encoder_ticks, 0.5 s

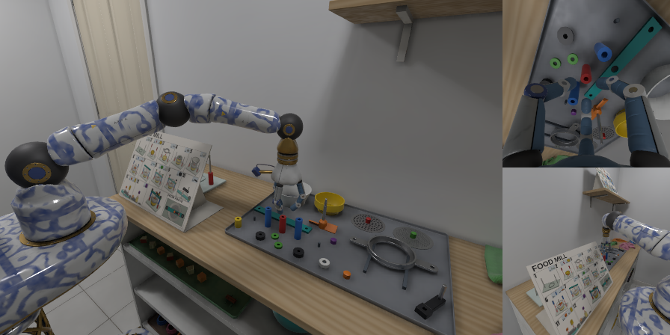R joints 20 68 -58 55 53 79 -65, 509 -422 101, 0 0 -100, 100 0 0, 35, tips 0 -26 146, 22 13 146, -22 13 146. Torso joints 579. Base. Camera -96 -708 504, 76 52 -38, 57 -83 0
2281,2827,1390,2674,2653,2943,1305,35,0,-26,146,22,13,146,-22,13,146,579,0,0,2048

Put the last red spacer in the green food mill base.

2279,2836,1400,2690,2657,2921,1298,36,0,-26,146,22,13,147,-22,13,147,579,0,0,2048
